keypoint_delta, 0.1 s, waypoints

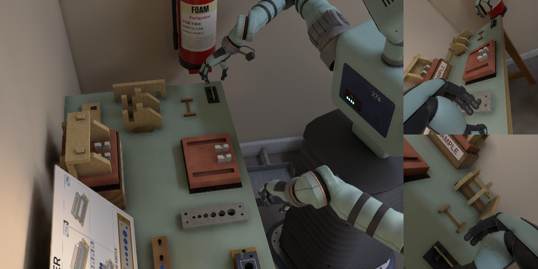R 50 1010 1196, 1 100 0, -98 1 -20, 40, tips 13 12 105, 20 63 106, 5 66 105. L 189 960 658, 0 100 0, 76 0 -65, 23, tips 12 -21 104, 20 -57 105, 6 -58 105. Base. Camera 1931, 1 73 68, 100 -1 0

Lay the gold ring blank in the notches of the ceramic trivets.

R497535501484501496515500506t500510500i500495500m500492500 L501499499494501503501500498t500501500i500500500m500501500 B500500500
